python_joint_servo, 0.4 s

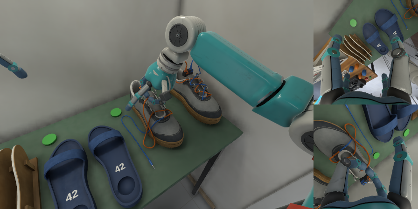R joints 8 14 -8 103 28 -87 4, 433 -227 153, 29 30 -91, 93 13 34, 1, tips 0 -7 111, 79 0 120, 0 8 111, -80 0 120. L joints 74 30 -69 84 -101 89 -23, 479 88 312, 0 0 -100, 0 -100 0, 126, tips 0 73 123, 73 0 123, 0 -73 123, -73 0 123. Torso joints 665. Base. Head -36 44. Camera 142 -48 462, 58 -42 -70, -59 -81 0
right.servo_j([0.138, 0.236, -0.137, 1.793, 0.496, -1.519, 0.076])
right.gripper.move(0.001)
right.move_thumb(0.000, -0.007, 0.111)
right.move_index(0.079, 0.000, 0.120)
right.move_middle(0.000, 0.008, 0.111)
right.move_ring(-0.080, 0.000, 0.120)
left.servo_j([1.286, 0.525, -1.203, 1.473, -1.766, 1.557, -0.401])
left.gripper.move(0.126)
left.move_thumb(0.000, 0.073, 0.123)
left.move_index(0.073, 0.000, 0.123)
left.move_middle(0.000, -0.073, 0.123)
left.move_ring(-0.073, 0.000, 0.123)
torso.move(0.665)
base.move(0.000, 0.000, 0.000)
head.move(-0.629, 0.775)

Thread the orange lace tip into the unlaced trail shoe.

right.servo_j([0.138, 0.284, -0.103, 1.665, 0.603, -1.435, -0.072])
right.gripper.move(0.000)
right.move_thumb(0.000, -0.003, 0.108)
right.move_middle(0.000, 0.002, 0.107)
right.move_ring(-0.079, 0.000, 0.120)
